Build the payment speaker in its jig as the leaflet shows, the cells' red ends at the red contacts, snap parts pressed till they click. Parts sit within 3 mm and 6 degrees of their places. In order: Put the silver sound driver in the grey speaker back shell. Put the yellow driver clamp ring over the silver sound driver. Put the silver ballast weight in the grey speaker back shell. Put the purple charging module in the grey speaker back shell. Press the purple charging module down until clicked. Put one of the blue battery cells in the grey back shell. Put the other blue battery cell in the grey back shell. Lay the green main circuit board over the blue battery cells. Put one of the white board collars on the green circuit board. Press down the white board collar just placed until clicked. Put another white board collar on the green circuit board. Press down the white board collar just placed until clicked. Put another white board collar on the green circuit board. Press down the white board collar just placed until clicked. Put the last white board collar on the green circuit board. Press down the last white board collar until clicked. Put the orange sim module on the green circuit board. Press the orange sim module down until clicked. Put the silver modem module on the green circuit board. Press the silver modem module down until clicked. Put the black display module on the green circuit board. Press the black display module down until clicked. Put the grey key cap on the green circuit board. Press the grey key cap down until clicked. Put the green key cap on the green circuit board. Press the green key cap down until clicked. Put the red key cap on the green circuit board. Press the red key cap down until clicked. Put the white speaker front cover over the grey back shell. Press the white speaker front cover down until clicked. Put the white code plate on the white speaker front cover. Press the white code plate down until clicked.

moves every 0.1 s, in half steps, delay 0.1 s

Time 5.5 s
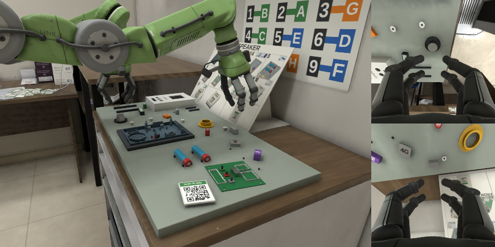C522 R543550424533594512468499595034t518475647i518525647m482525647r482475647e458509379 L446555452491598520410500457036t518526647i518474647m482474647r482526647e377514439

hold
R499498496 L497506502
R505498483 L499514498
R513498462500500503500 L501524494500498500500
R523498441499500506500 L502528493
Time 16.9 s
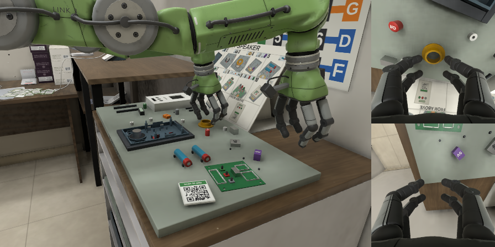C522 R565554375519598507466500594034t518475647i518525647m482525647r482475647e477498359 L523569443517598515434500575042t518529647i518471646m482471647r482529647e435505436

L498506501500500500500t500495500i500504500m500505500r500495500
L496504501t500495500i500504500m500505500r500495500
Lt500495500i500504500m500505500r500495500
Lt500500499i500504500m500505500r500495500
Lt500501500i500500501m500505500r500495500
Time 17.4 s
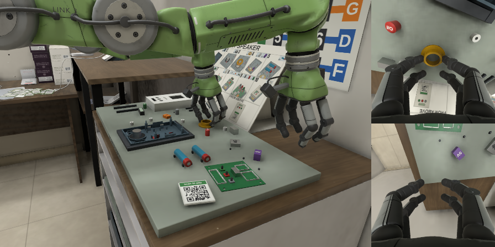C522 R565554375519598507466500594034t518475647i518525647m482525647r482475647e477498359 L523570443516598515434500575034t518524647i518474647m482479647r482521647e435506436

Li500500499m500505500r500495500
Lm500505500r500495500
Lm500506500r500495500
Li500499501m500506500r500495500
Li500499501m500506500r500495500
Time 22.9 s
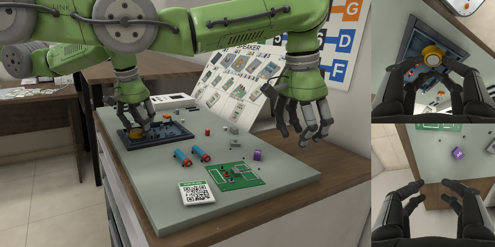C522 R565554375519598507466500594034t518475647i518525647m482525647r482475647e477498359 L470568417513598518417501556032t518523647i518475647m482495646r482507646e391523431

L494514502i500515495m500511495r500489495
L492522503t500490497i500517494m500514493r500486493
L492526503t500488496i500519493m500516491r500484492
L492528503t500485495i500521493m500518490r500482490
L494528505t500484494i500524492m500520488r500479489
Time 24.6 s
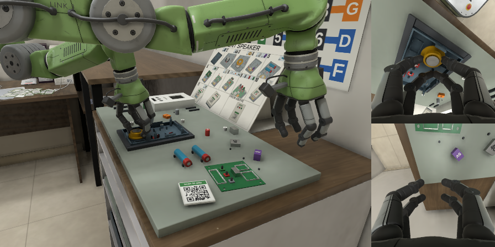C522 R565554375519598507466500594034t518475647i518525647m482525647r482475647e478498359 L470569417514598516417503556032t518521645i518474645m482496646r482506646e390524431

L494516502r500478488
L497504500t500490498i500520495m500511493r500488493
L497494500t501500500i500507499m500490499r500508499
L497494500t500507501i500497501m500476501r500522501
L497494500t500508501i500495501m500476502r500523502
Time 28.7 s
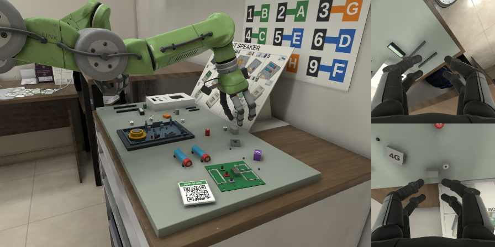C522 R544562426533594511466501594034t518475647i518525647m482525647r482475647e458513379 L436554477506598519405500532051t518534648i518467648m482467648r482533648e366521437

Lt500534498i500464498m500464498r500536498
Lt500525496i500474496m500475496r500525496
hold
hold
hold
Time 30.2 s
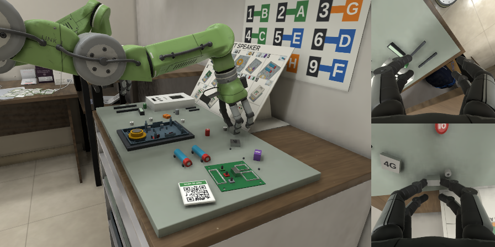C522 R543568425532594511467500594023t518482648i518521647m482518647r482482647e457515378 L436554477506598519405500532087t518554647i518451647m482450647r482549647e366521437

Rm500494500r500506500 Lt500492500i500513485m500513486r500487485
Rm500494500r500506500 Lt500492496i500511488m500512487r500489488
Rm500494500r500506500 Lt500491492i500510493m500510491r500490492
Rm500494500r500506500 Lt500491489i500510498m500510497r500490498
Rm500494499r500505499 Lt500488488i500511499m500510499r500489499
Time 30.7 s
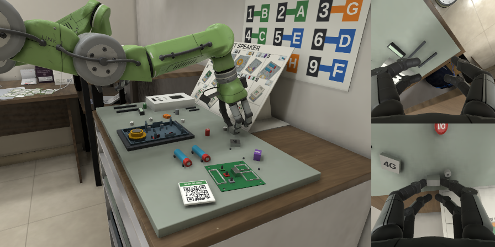C522 R543568425532594511467500594024t518481647i518521647m482510647r482491647e457515378 L436554477506598519405500532054t518541643i518471631m482470632r482529631e366521437

Rt500504498i500492497m500495497r500505497 Lt500490492i500505500m500505500r500495500
Rt500510497i500483494m500487493r500513493 Lt500492496i500505500m500505500r500495500
Rt500516494i500476490m500480488r500520488 Lt500494498m500504500
R499498498i500477490m500480488r500521488 Lt500495499
Rt500516494m500480489 Lt500493500
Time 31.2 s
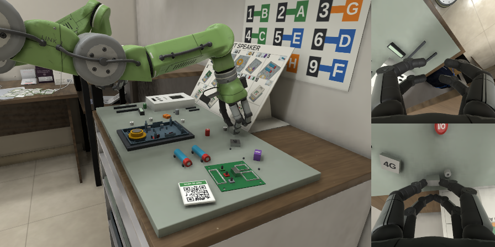C522 R543568425532594511467500594020t518482646i518519646m482506645r482495645e457515378 L436554477506598519405500532028t518525631i518481631m482481631r482519631e366521437

Rt500516493i500477490 Lt500497500i500502499m500502499r500498499
Lt500495498i500507497m500507497r500493497
Lt500497500i500500501m500499500r500500499
Lt500497499i500504499m500504499r500496499
R499494498 Lt500499501i500496501m500497501r500503501
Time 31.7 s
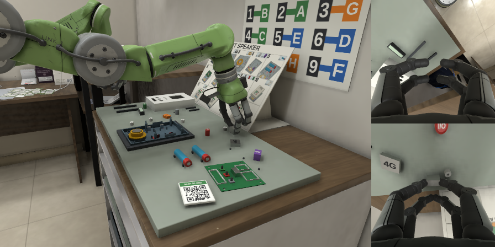C522 R543568425532594511467500594020t518483646i518519646m482505645r482495645e457515378 L436554477506598519405500532018t518518630i518485630m482484629r482515629e366521437

R497486500e503500500 Lm500498501r500503501e497490500
R496474498 Li500497501m500497501
R486460498500494500500 Lr500502501
R476452499500486500500
R454452500500474500500
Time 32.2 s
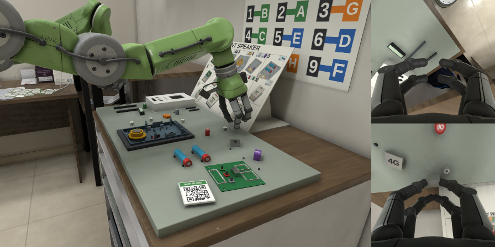C522 R542562425532594512464500593020t518483646i518519646m482505645r482495645e456515377 L436554477506598518405500532020t518518631i518482631m482482630r482518630e365519437

R433460499500460500500
R415476498500448500500
R403490500500442500500
R396498500498438501500
R393500500498436501500
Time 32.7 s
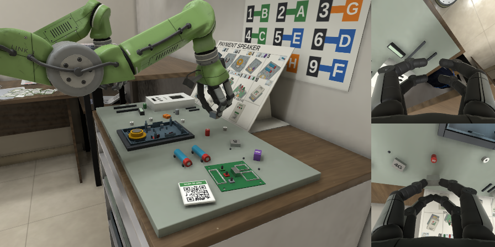C522 R522555425525594524430500571020t518483646i518519646m482505645r482495645e442521370 L436554477506598519405500532020t518518631i518482631m482482630r482518631e365519437

R394500502500436503500
R394500502500436503500
R396500500500436503500
R393502500501434502500
R394502502501434502500
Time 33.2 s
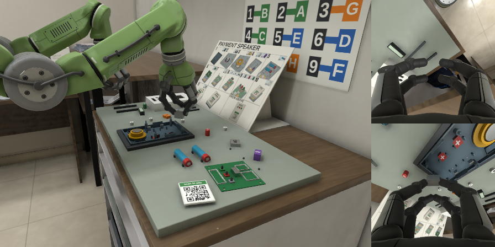C522 R494555425508594534402500522020t518483646i518519646m482505645r482495645e429524362 L436554477506598519405500532020t518518631i518482631m482482630r482518631e365519437

R394502502498436501500
R400504502498438501500
R407512502498442501500
R424524501500454503500
R444532500501466502500
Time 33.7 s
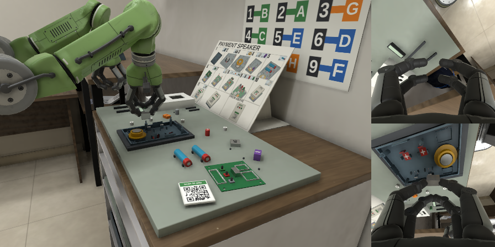C522 R468557425490594532405501468020t518483646i518519646m482505645r482495645e419524358 L436554477506598519405500532020t518518631i518482631m482482630r482518631e366519437

R466530499501480502500
R483522498500490500500
R493512501
R497504500
hold
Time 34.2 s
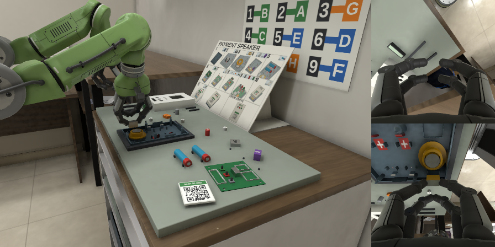C522 R462563425485594531410500456020t518483646i518519646m482505645r482495645e417525356 L436554477506598519405500532020t518518631i518482631m482482630r482518631e366519437

hold
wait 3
R497502500
R494504499
R494508499
R496512498502500499500
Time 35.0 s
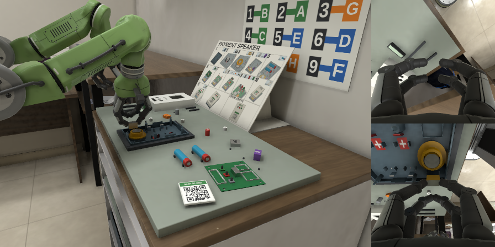C522 R462564426485594531410500456020t518483646i518519646m482505645r482495645e417526356 L436554477506598519405500532020t518518631i518482631m482482630r482518631e366519437

R499514498
R499514498t500512495i500483494m500485492r500516492
R499510498t500504499i500494499m500495498r500505498
R497508500t500499500i500501500m500501500r500499500
Rt500499500m500501500r500499500
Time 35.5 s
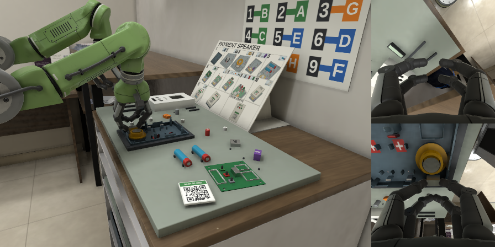C522 R462567425485594531410501456022t518482646i518520647m482506645r482494646e416527355 L436554477506598519405500532020t518518631i518482631m482482630r482518631e366519437

Rt500498500i500501500m500501500r500498500
Rt500498500i500502500m500502500r500498500
Rt500494500i500505500m500507500r500493500
Ri500507500m500513501r500487501
Rt500498500i500507500m500512501r500487501
R499498498t500502500i500507500m500509501
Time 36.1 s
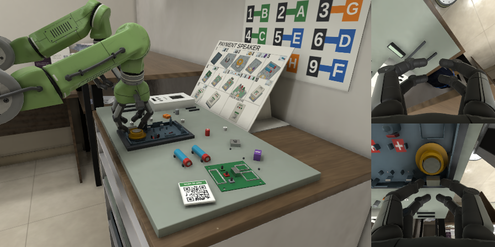C522 R462568426485594531410501456032t518475647i518523646m482518646r482482647e416527355 L436554477506598519405500532020t518518631i518482631m482482630r482518631e366519437

R499490496500502500500i500508500
R505478493500506500500i500508501
R517466486501516502500i500505501
R532460480503528500500t500498500i500500501m500503500r500497500
R550464473504542502500i500497500
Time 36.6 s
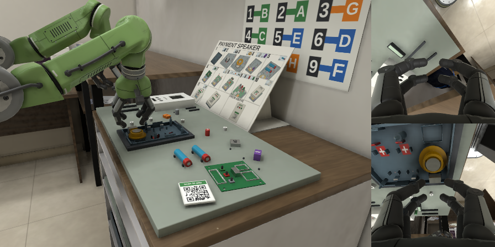C522 R465563424487593533407501463037t518477646i518530647m482522647r482478647e416526355 L436554477506598519405500532020t518518631i518482631m482482630r482518631e366519437

R562474466504552502500t500498500i500495500
R573488460506560501500
R576496458507564499500
R576498458506564498500
R575498459506564498500
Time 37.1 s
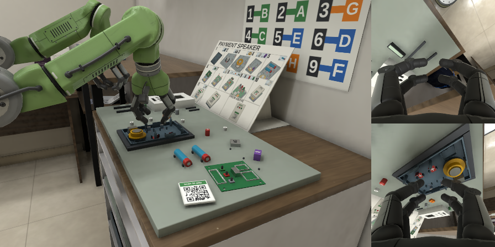C522 R485558414508591540402500519034t518475647i518525647m482525647r482475647e418529354 L436554477506598519405500532020t518518631i518482631m482482630r482518631e366519437

R577500459505566496500
R577500459505566496500
R576498461505564493500
R576498461505564493500
R576498461503566495500
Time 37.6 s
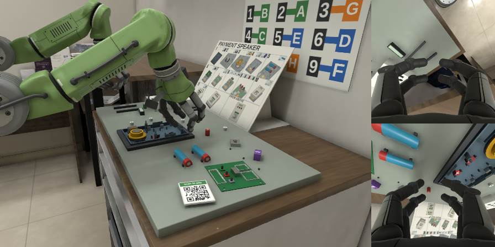C522 R507558404532589533429500570034t518475647i518525647m482525647r482475647e422531354 L436554477506598519405500532020t518518631i518482631m482482630r482518631e366519437

R576500461503566495500
R576500461502564493500
R577500462501564492500
R577498462501566492500
R577498462501566492500
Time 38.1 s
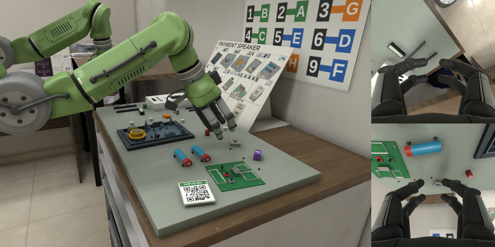C522 R529559394550586510480500598034t518475647i518525647m482525647r482475647e431531358 L436554477506598519405500532020t518518631i518482631m482482630r482518631e365519437

R576498463499564493500
R572500466499560493500
R563506471498554494500
R553512476498544494500
R533512484498528497500
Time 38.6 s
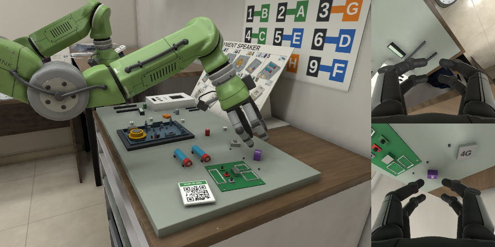C522 R547560385553583484530500595034t518475647i518525647m482525647r482475647e446526365 L436554477506598519405500532020t518518631i518482631m482482630r482518631e365519437

R515510490499516498500
hold
R500500500
hold
hold
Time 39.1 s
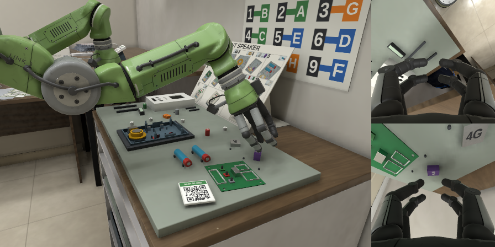C522 R550561384552583479537500593034t518475647i518525647m482525647r482475647e448525366 L436554477506598519405500532020t518518631i518482631m482482630r482518631e365519437

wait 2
R496504501499500498500
R496512501
R496520501
R496524501t500503500i500497500m500497500r500503500
R497522500t500505500i500495500m500494500r500506500
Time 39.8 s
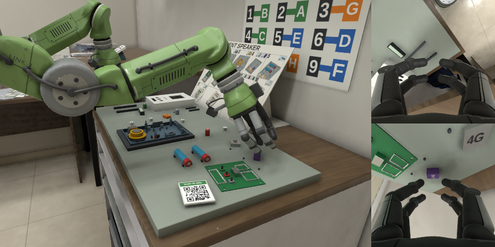C522 R549565384553582479537500593034t518475647i518525647m482525647r482475647e447527366 L436554477506598519405500532020t518518631i518482631m482482630r482518631e365519437

R497516500i500495500
Rt500505500i500495500m500494500r500506500
Rt500505500i500495500m500494500r500506500
Rt500501500i500499500m500494500r500506500
Rt500499500m500494500r500506500
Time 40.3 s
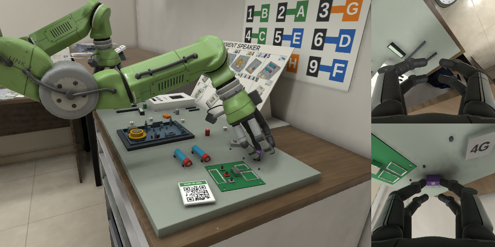C522 R549568384553582479537500593023t518481647i518520647m482516647r482484647e447527366 L436554477506598519405500532020t518518631i518482631m482482630r482518631e365519437

Rm500494500r500506500
Rm500494500r500506500
Rm500494500r500506500
Rm500494500r500506500
Rt500505498i500494498m500495497r500505497
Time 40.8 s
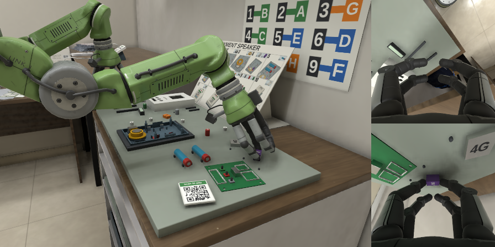C522 R549568385553582479537500593025t518480647i518520647m482508647r482492647e447527366 L436554477506598519405500532020t518518631i518482631m482482630r482518631e365519437

Rt500511496i500485495m500488493r500512493
Rt500516494i500477491m500481488r500520488
Rt500516494i500476490m500480489r500520489
Rt500516494r500520489
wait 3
R500494500
R499484498
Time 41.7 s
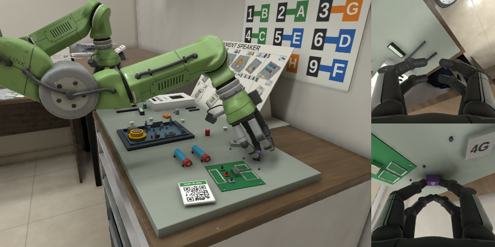C522 R549568384553582479537500593020t518482646i518518646m482505645r482495645e447527366 L436554477506598519405500532020t518518631i518482631m482482630r482518631e365519437

R496474501
R482462504500504500500
R465452507500510500500
R438452515500518500500
R410464522500524500500
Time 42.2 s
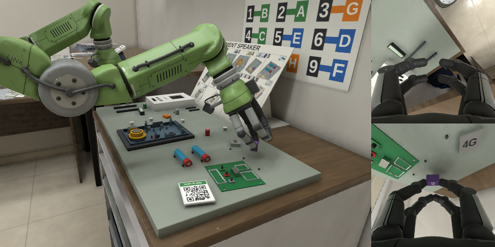C522 R545559385552582477541500591020t518482646i518518646m482505645r482495645e444526367 L436554477506598519405500532020t518518631i518482631m482482630r482518631e365519437

R388480529500532500500
R375494532498536501500
R369500534498538501500
R368500533498540501500
R368500533498540501500
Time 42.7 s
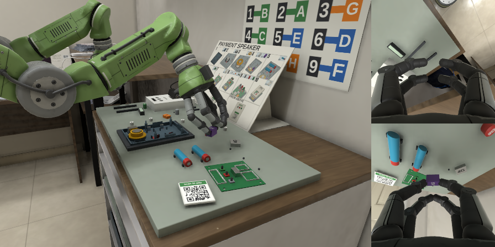C522 R514555392544582463565500576020t518482646i518518646m482505645r482495645e430528368 L436554477506598519405500532020t518518631i518482631m482482630r482518631e365519437

R368502533501538502500
R372506532501538502500
R381510530500536503500
R402520524498530501500
R426530515498522501500
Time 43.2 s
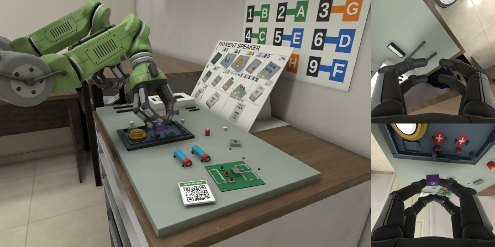C522 R481556400530582451586499551020t518482646i518518646m482505645r482495645e420517367 L436554477506598519405500532020t518518631i518482631m482482630r482518631e366519437

R455532507500514503500e492482499
R478524504e497494500
R493512501e500500500
hold
R498500497
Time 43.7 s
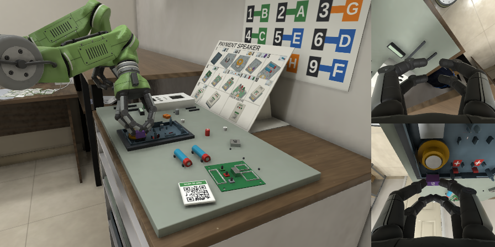C522 R473562402525582449590500544020t518482646i518518646m482505645r482495645e419516367 L436554477506598519405500532020t518518631i518482631m482482630r482518631e366519437

hold
hold
hold
hold
R500500500
R498504501499500498500e500496503 Le500502500
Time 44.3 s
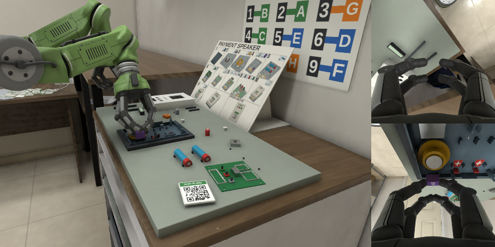C522 R473563401525582449590501544020t518482646i518518646m482505645r482495645e419516367 L436554477506598519405500532020t518518631i518482631m482482630r482518631e366519437

R497508500e500498503
R499510498499500498500
R499514498e500504500
R499512498t500512495i500482493m500485492r500515492
R499510498t500504499i500494498m500495498r500505498
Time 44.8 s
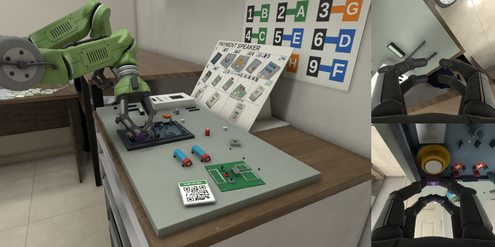C522 R473565402525581448590500544020t518482646i518518646m482505645r482495645e419516368 L436554477506598519405500532020t518518631i518482631m482482630r482518631e366519437

R499506498t500499500i500501500m500501500r500499500
Rt500499500i500501500m500501500r500499500
Rt500498500i500502500m500502500r500498500
Rt500498500i500502500m500502500r500498500
Rt500495500i500505500m500507500r500493500
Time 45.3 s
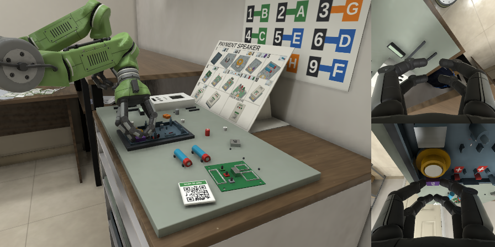C522 R473567402525581448590500544026t518479647i518521647m482508646r482492646e419517368 L436554477506598519405500532020t518518631i518482631m482482630r482518631e366519437

Rm500513501r500487501
Rt500496500i500502500m500512501r500488501
Rt500496501i500499500m500509501r500491501
R496492498t500496500i500498500
R496484498t500495501
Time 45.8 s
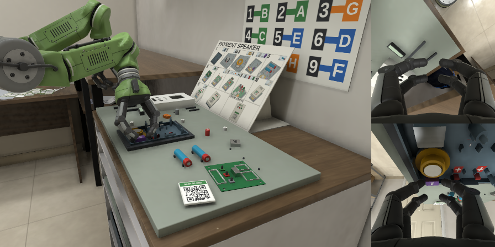C522 R473566402525581448590500544031t518477646i518524647m482521647r482479647e419517368 L436554477506598519405500532020t518518631i518482631m482482630r482518631e365519437

R498480497
R500482497t500502500i500497500m500497500r500503500
R502488499503500500500t500505500i500495500m500495500r500506500
R499492498504500502500t500506500i500495500m500495500
R499498496508500504500t500505500i500495500m500495500r500506500
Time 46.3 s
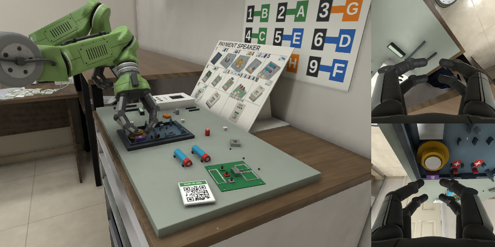C522 R473563402525582449590500544028t518476647i518520647m482519647r482482647e419514367 L436554477506598519405500532020t518518631i518482631m482482630r482518631e366519437

R501500494511500504500t500505500i500495500m500495500r500506500
R501502492514500504500t500505500i500495500m500495500r500506500
R499500493515500506500t500505500i500495500m500495500r500506500
R501502492516500508500t500505500i500495500m500495500r500506500
R502502493516500508500t500505500i500495500m500495500r500506500
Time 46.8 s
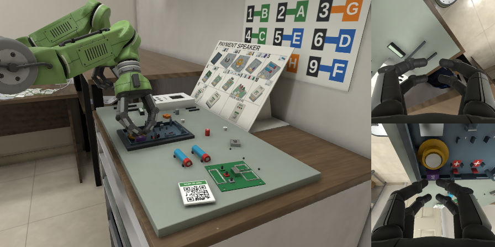C522 R474563401520589460590500544011t518485647i518512647m482511647r482491647e418517363 L436554477506598519405500532020t518518631i518482631m482482630r482518631e366519437

R501502494515500506500t500505500i500495500m500494500r500505500
R501500494512500506500t500505500i500495500m500494500
R499500496509500505500t500505500i500495500
R499500496507500502500t500505500r500502499
R499502498i500499500m500497499r500503499
